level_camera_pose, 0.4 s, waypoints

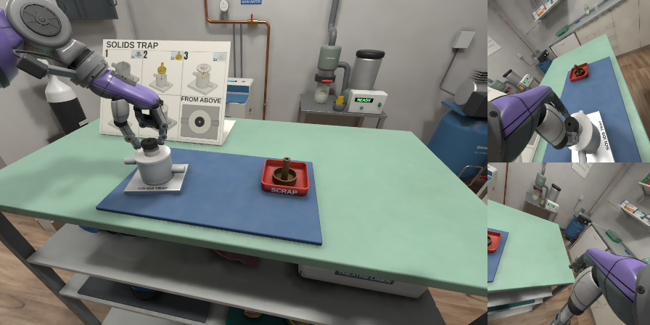R 249 108 97, 0 100 0, 73 0 68, 96, tips 15 -12 123, 21 106 124, 4 106 125, -13 107 122. L -197 211 392, -1 100 0, -94 -1 -34, 16, tips 16 -26 125, 15 -70 126, 6 -43 66, -10 -42 58. Head 22 34. Camera 325, 0 56 83, 100 0 0
R562527274500600500573500568096t500500500i500500500m500500500r500500500 L451553348499600500406499466016t500500500i500500500m500500500r500500500 E500500

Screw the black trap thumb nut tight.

L451553348500600499465499406023t499505500i500495500m500500506r500501506 E503500
